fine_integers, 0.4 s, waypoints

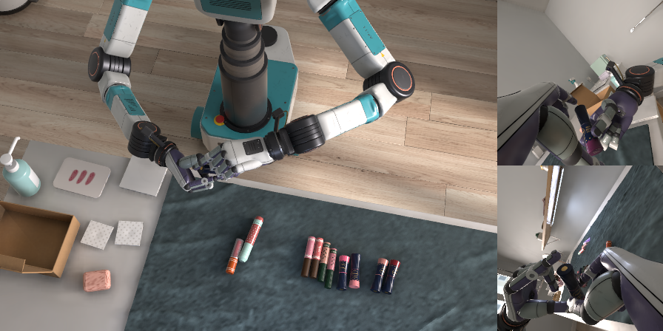R 581 85 117, -19 96 22, 94 25 -25, 1, tips 15 30 122, 17 59 122, 7 32 76, -8 29 69, -17 30 59. L 584 82 137, 31 -55 -78, -36 69 -63, 66, tips 15 11 122, 16 -104 118, 6 -37 86, -8 -31 78, -18 -32 70. Camera 1155 315 1326, -44 -12 -89, -21 98 -3
58069,8531,11666,-10278,-9741,-9337,108,1462,2980,12185,1688,5930,12180,706,3244,7596,-826,2850,6909,-1650,3012,5943,58428,8153,13717,-6725,27248,-9632,6572,1457,1068,12195,1563,-10354,11848,613,-3655,8638,-838,-3136,7795,-1825,-3219,7011

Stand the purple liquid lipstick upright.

57998,8335,11676,-10302,-10018,-9301,0,1690,4795,11568,1898,4341,11691,685,3186,7047,-818,2814,6416,-1667,3059,5701,57926,8840,14950,-6374,27435,-9563,5944,1477,513,12182,1549,-9840,11951,613,-3662,8652,-840,-3136,7797,-1776,-3263,7023
